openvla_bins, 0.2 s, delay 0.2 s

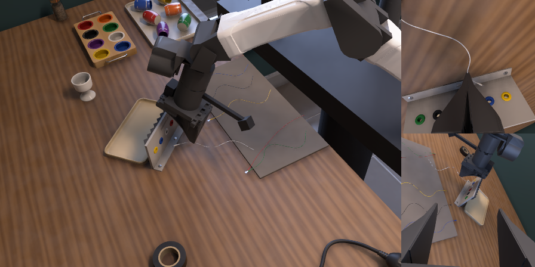R 86 -346 1009, -26 90 -35, -85 -38 -36, 75. L -16 12 936, -28 64 72, -43 58 -69, 0. Camera 1547, -10 -66 -75

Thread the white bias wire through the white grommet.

128 128 128 128 128 128 255 135 131 133 131 140 136 0
